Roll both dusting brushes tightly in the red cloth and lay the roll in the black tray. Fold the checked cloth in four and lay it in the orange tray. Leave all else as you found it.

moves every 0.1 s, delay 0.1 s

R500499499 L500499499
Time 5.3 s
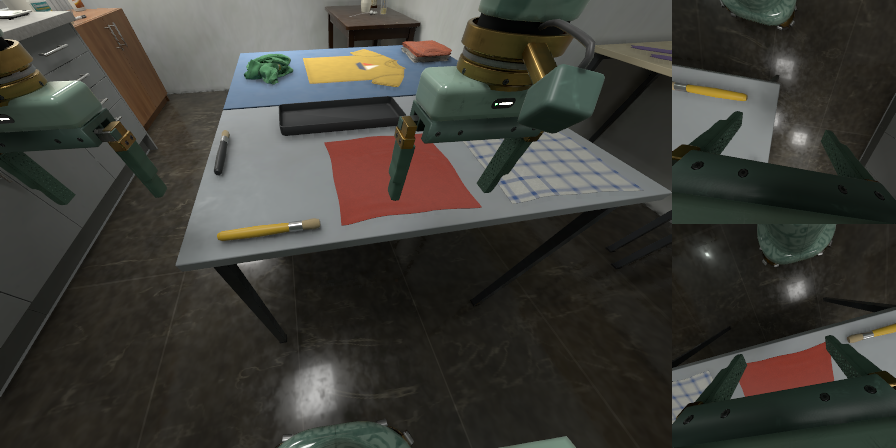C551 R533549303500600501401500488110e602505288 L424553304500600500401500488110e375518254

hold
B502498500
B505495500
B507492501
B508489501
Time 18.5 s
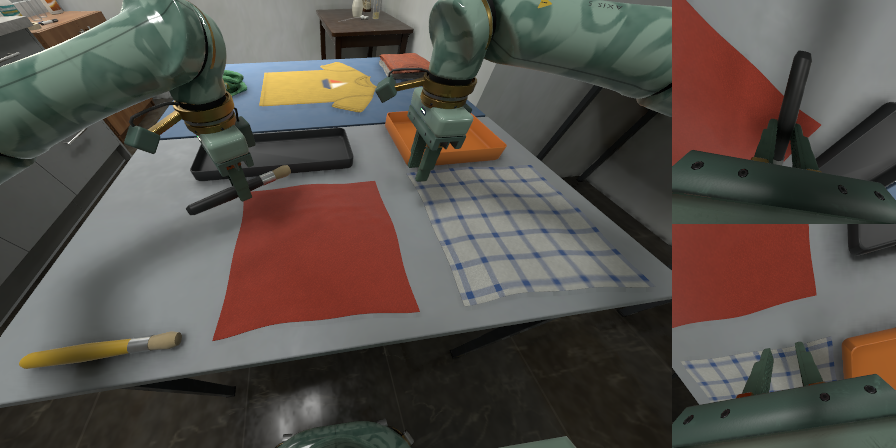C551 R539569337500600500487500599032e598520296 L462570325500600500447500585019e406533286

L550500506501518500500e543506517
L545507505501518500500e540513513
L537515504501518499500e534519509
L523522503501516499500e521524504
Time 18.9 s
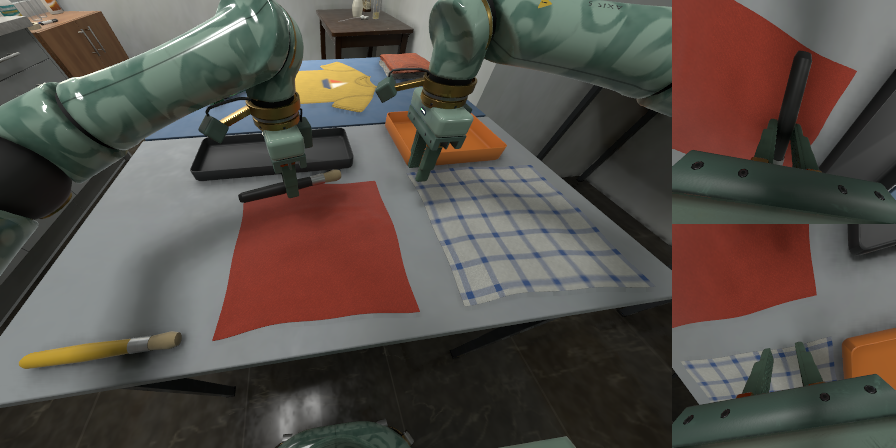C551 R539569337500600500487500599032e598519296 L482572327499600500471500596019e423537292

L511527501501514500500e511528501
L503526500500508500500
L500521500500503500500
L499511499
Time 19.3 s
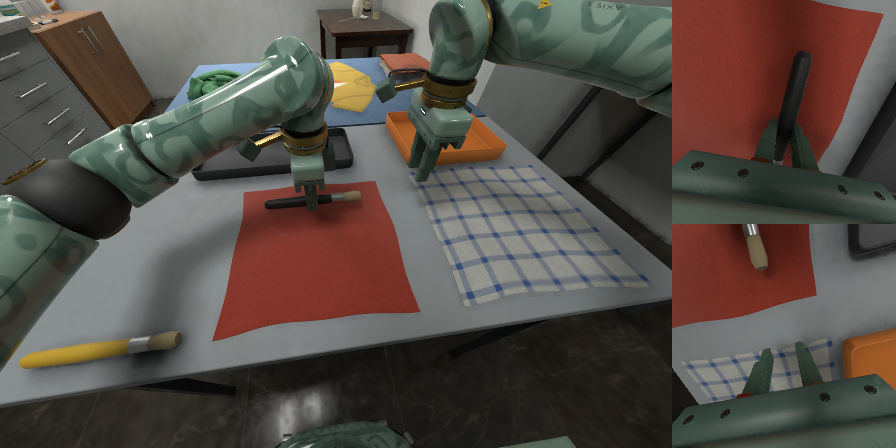C551 R539569336500600500487500599032e598520296 L487582328500600500487500599019e427545292

hold
hold
L500499500
L500499500500500500510
hold
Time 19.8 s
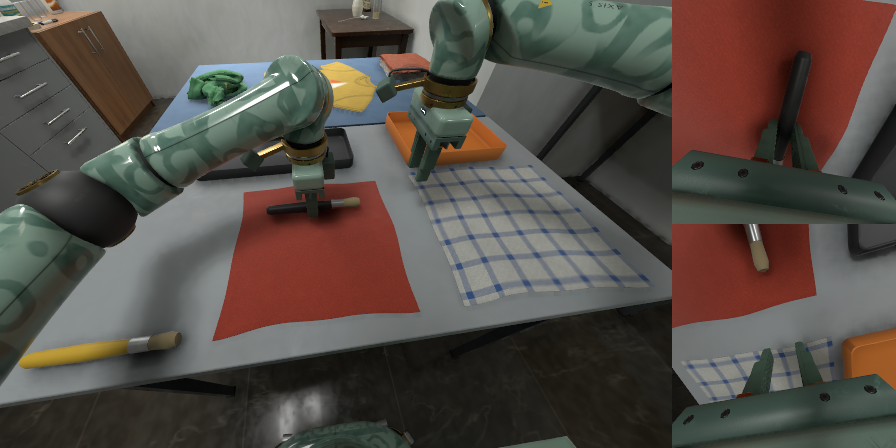C551 R539569337500600500487500599032e598520296 L487585328500600500487500599019e427548292

L500495499
L500481499
L498466498
L489460490499500500500
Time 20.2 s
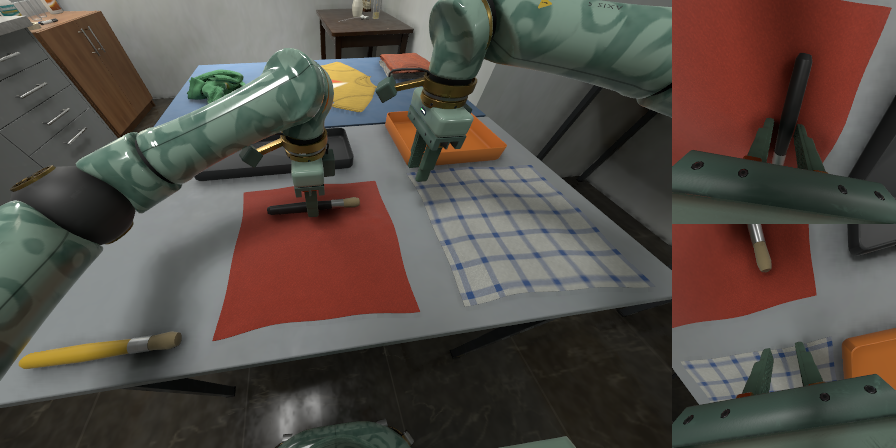C551 R539569337500600500487500599032e598520296 L487582328500600500488500599029e426545292

L479464480497500499503
L469477471496500499500
L462491465496500500504e456493485
L459498462496500500500e454499481
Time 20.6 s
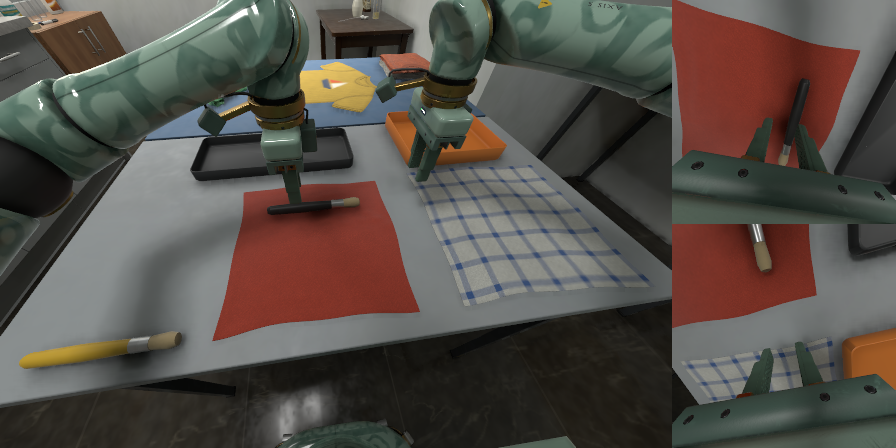C551 R539569337500600500487500599032e598520296 L479568320501600497488503599032e416533290

L459500461496500500504e455499478
L459500461496500500500e456498475
L459500461495500500503e456499471
L459500462495500500500e461499469
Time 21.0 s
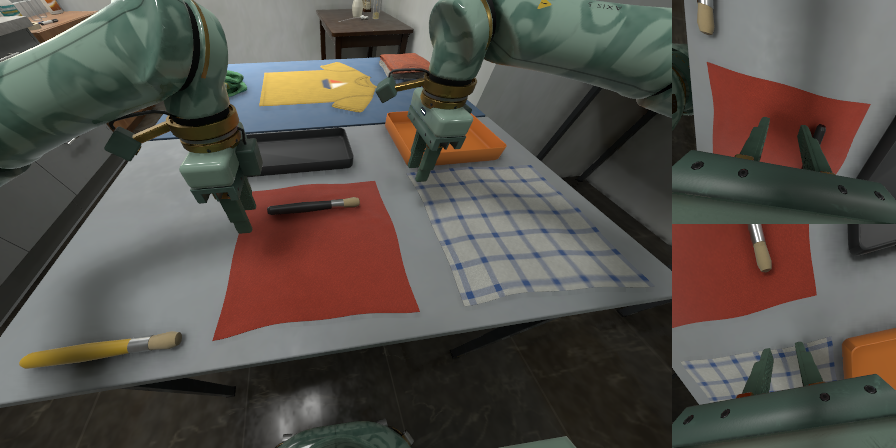C551 R539569337500600500487500599032e598520296 L462567304501600493488507599040e397533280

L459499461496500500500e461498464
L459500461496500500500e462493459
L458500461495500500500e463493454
L459500462495500500500
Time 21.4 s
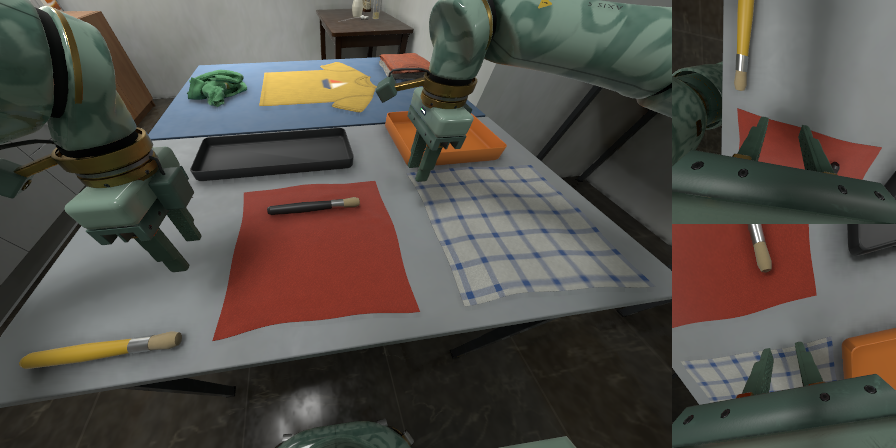C551 R539569337500600500487500599032e598520296 L445567289502599488488512598043e380531265

L461500463496500500500
L464501465496500500500e476492448
L469504469496501501500e482488452
L479511475496501500500e489496464
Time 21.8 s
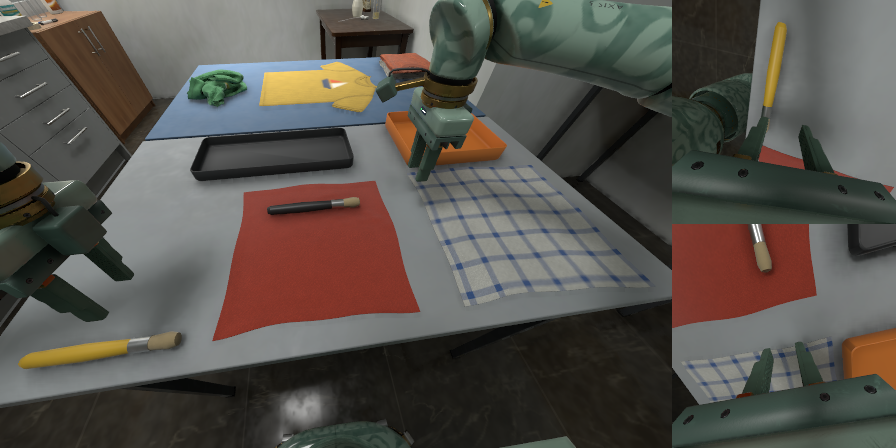C551 R539569336500600500487500599032e598520296 L428568273503598483488517598043e368529243

L488516482496500500500
L494512491497500500500
hold
hold
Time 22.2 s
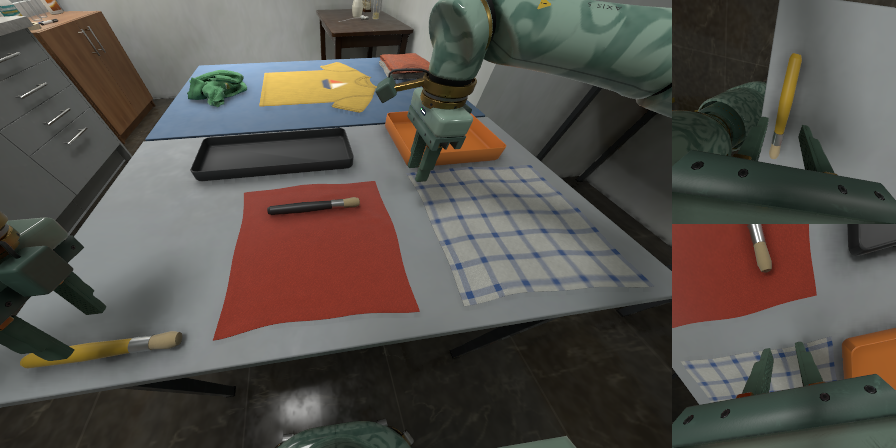C551 R539569337500600500487500599032e598520296 L422573266503597478488522597043e364530233

hold
L497512494500499500500
L494523489500498500500
L495526488
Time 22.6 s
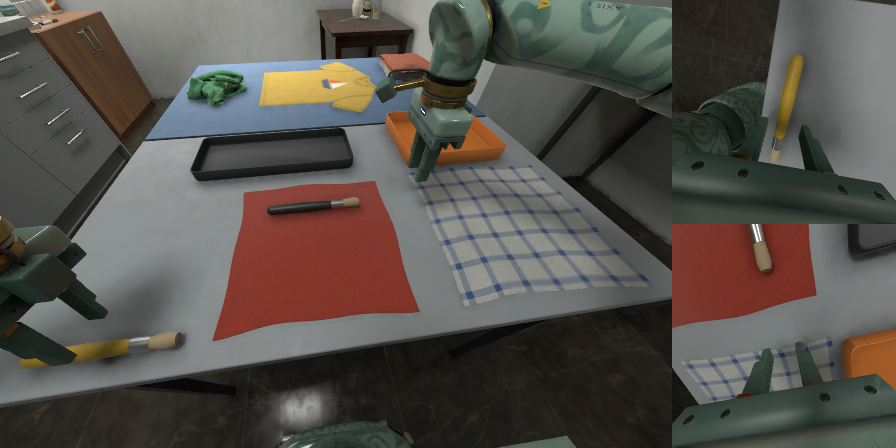C551 R539569337500600500487500599032e598520296 L421577264503597477487523597043e364531231

L498522492500499500487
L500513496
L500505498500500500460
L500501499501500500469
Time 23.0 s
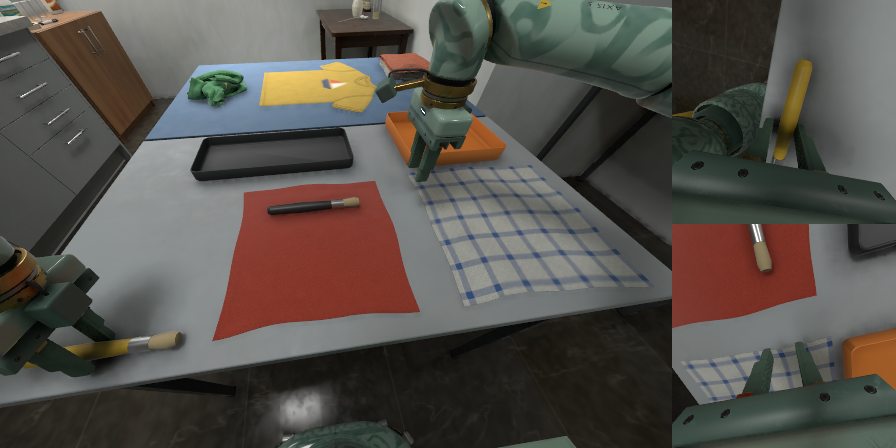C551 R539569337500600500487500599032e598520296 L420584262504597477486523596020e363535227

hold
L501501499500500500500
hold
hold
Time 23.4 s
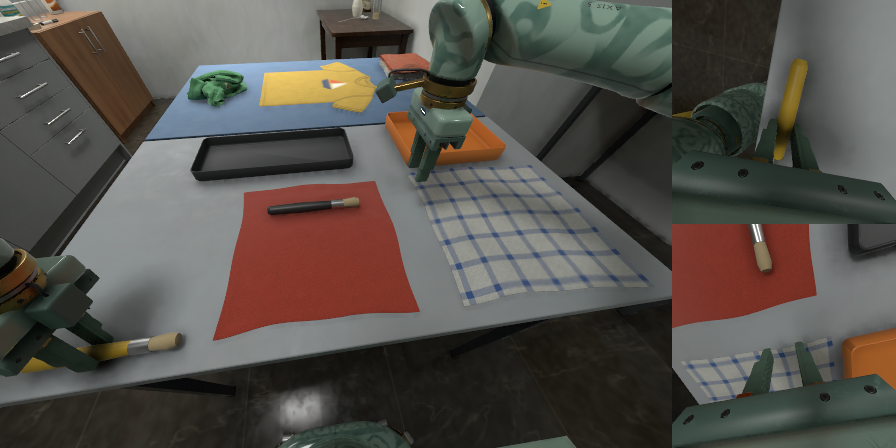C551 R539569337500600500487500599032e598520296 L420584262503597478486522596020e363535227

L500501499
L500498499
L501484500
L503469502501500500500
L514465511502500501500
L526470521503500501500
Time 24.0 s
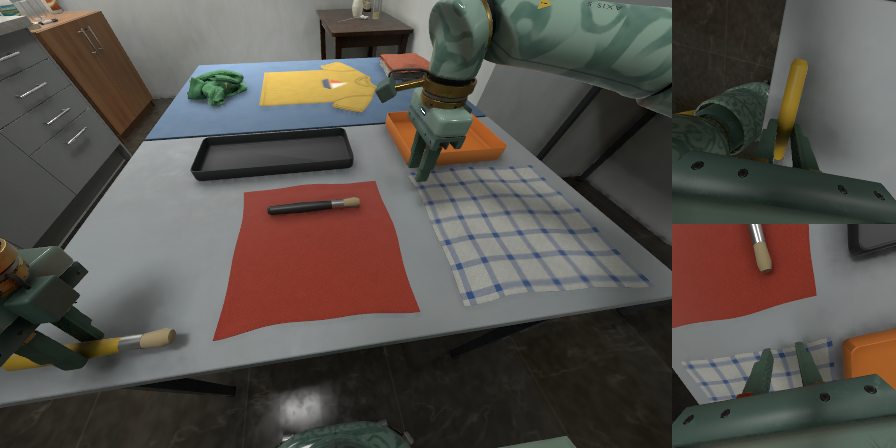C551 R539569337500600500487500599032e598520296 L421578262504598479486522597020e363533227

L535482529503500500500
L539493532503501500500
L541498533503501500500e527487552
L542499534504500499500e531490548
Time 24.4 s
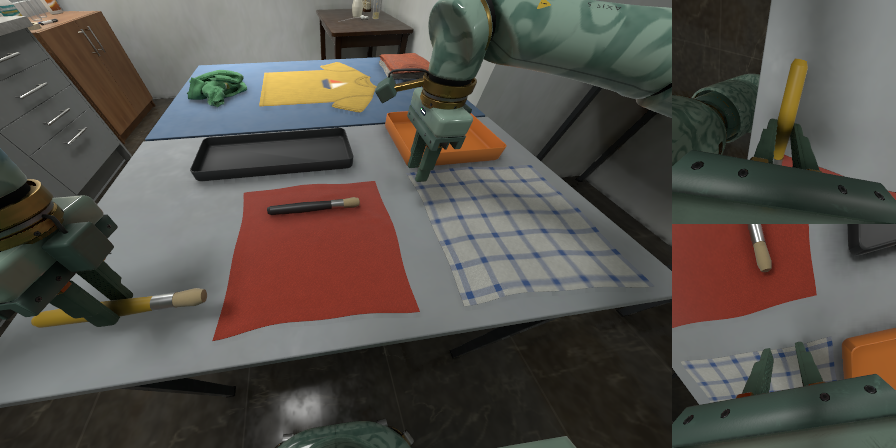C551 R539569337500600500487500599032e598520296 L434570273502598482486518597020e370526248

L542499534504500499500
L543500534504500499500
L542499534504500500500
L542499534505500500500
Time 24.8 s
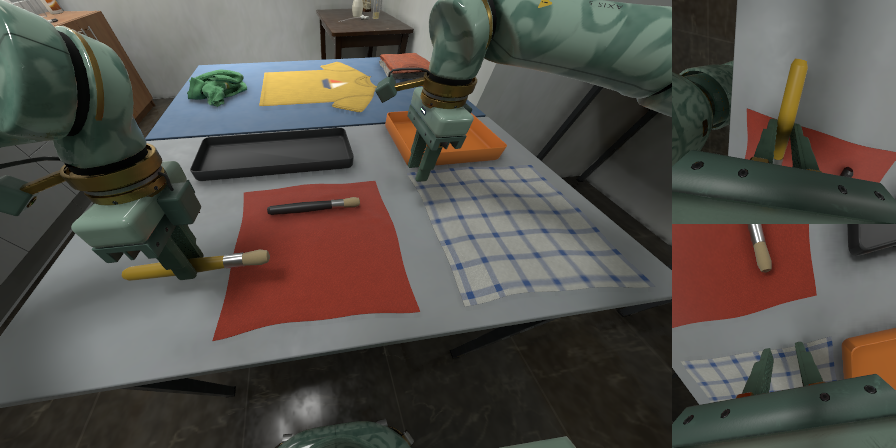C551 R539569337500600500487500599032e598519296 L452569288501599486487514598020e384522268

L542499534505500500500
L542500534504500499500
L541500534504500499500
L541501534504501500500
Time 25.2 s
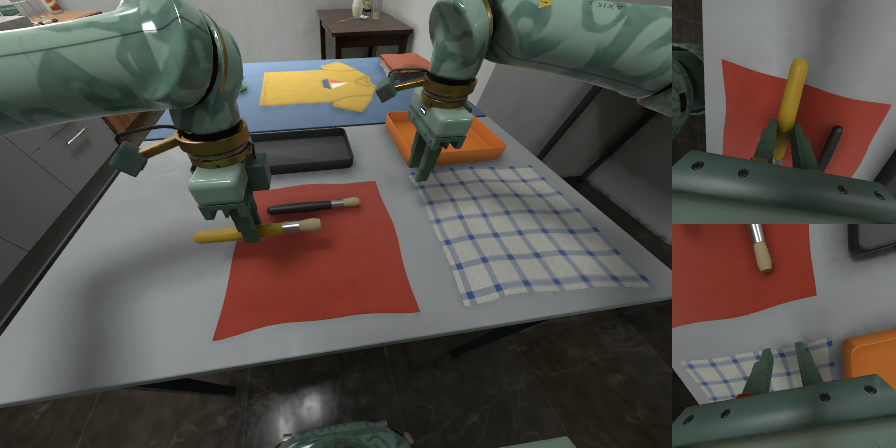C551 R539569337500600500487500599032e598519296 L470569302501600491487509599020e402521282

L538506531504501500500
L533514527505500500500e535517515
L521523519505500500500e521522510
L510528510504500500500
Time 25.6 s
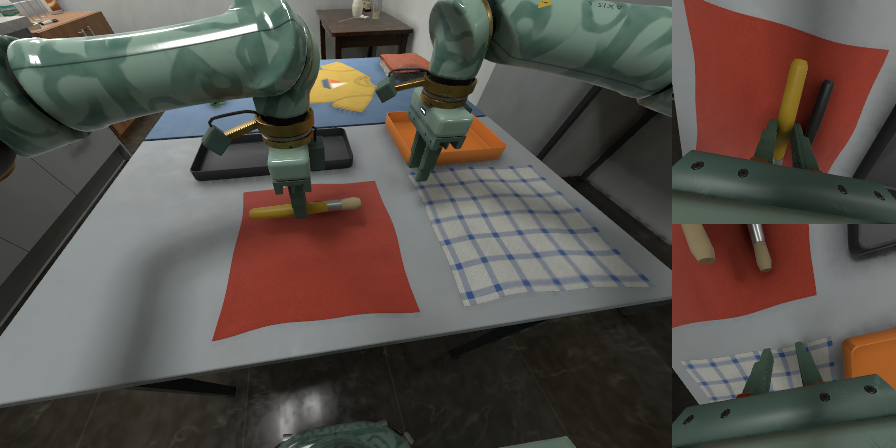C551 R539569337500600500487500599032e598520296 L486572315500600496487504599020e419524289

L503527504
L501522500
L500512499
hold
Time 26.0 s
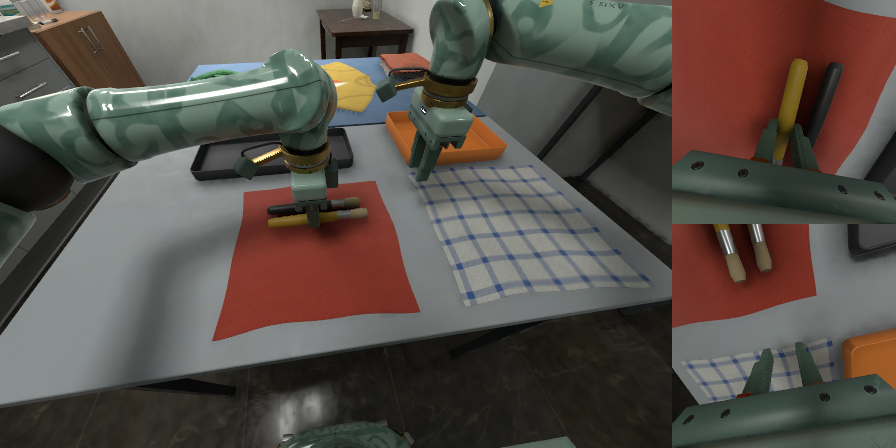C551 R539569336500600500487500599032e598519296 L489583318500600500487500599020e421532291

hold
hold
L500499500500500500510
L500496500500500500509
L500484500
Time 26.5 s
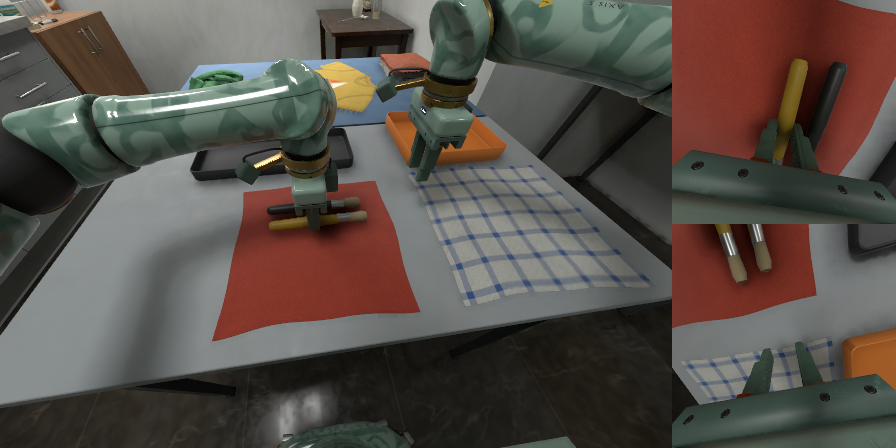C551 R539569336500600500487500599032e598519296 L488584318500600500487500599021e421532291

L498473501
L488471507
R498500500 L476477515
R485502504 L467489521
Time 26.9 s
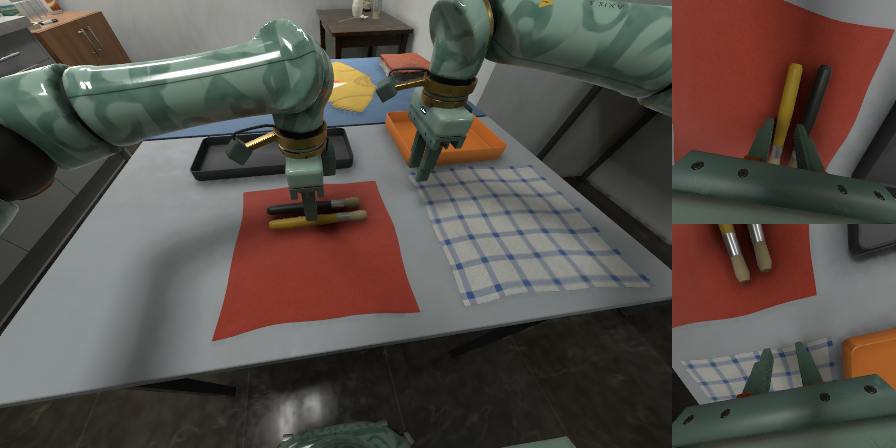C551 R539569336500600500487500599032e598519296 L486575320500600500487500599029e420526290

R471505509500500500503 L463498524500500500506
R461507512 L461503525
R458507513 L463503524501500500503
R461507512500500500503 L467503521
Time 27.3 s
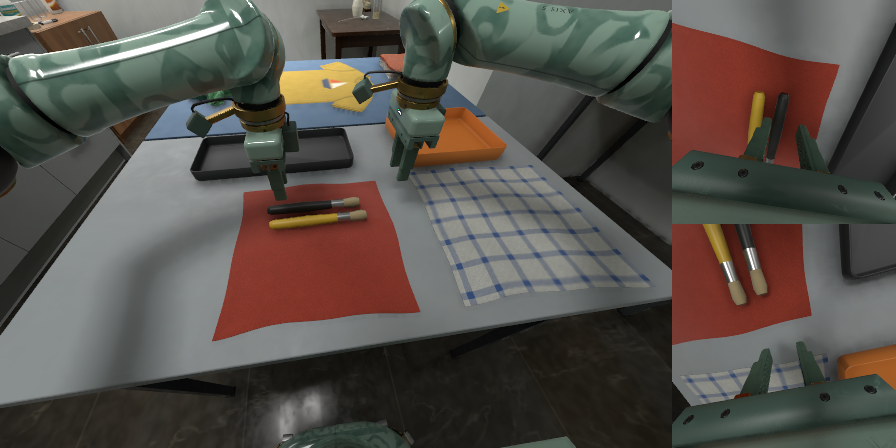C551 R529571340500600500488500599035e589520301 L471572330500600500487501599035e412527288

R466509511 L472505518
R475514508 L481512512500500501500
R485518504 L489516507
R495512502 L496511503
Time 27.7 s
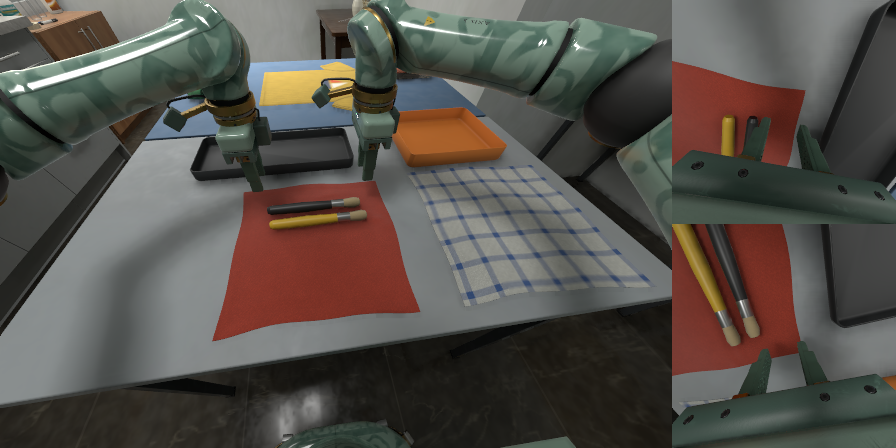C551 R514575345501600499487501599038e574522306 L459576337500600500488500599038e408531286

R499504500 L499503500
hold
hold
R503509499 L499509496
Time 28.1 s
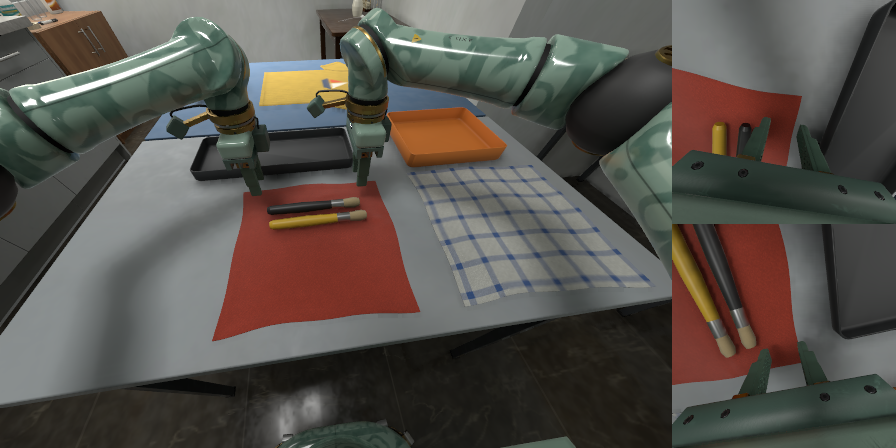C551 R513579345500600500488500599038e573525306 L458578338500600500487500599038e408533286

R506519499 L497517494
R505521500 L498519495
R501516500 L500514498
R500508499 L500508499
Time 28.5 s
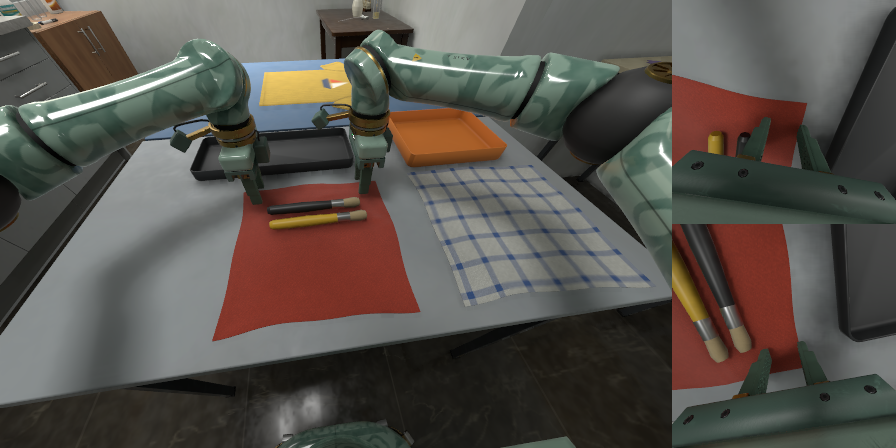C551 R514585345500600500487500599038e574528306 L457584337500600500488500599038e406536286

hold
hold
R500502499500500500490 L500502499499500500490
R500502499500500500490 L500502499500500500490
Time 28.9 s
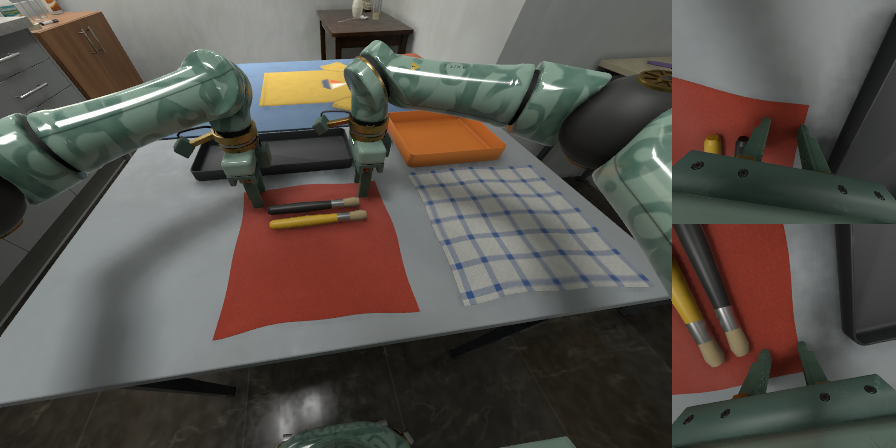C551 R514587346500600500487500599038e574529307 L457586337500600500487500599038e406538286

R500502499499500500490 L500502500500500500490
R501502500499500500490 L500502500499500500490
R501502500499500500490 L500502500499500500491
R501502499500500500491 L500502500500500500491
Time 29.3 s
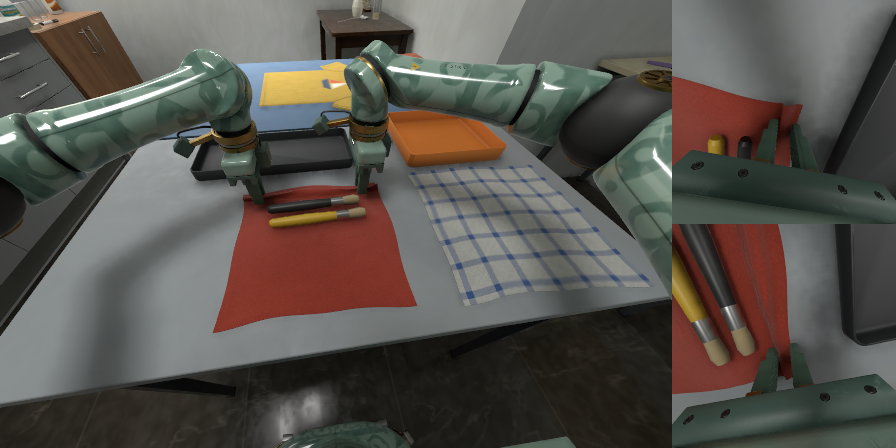C551 R514587346500600501487499599017e575529307 L457586337500600500488500599018e406537286

R500502499500500500492 L500502500500500500492
hold
R500501500 L500501499
R500499500 L500499499
